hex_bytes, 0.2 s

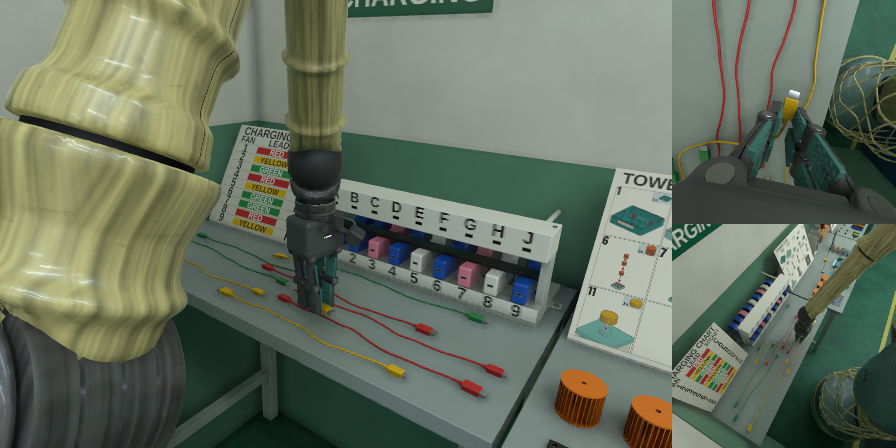R -26 381 683, 1 100 0, -72 1 -70, 15. Base. Camera 435, 1 34 94, 100 -2 0

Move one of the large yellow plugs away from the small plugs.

72D95A8587FB7FE83CEBF800800800
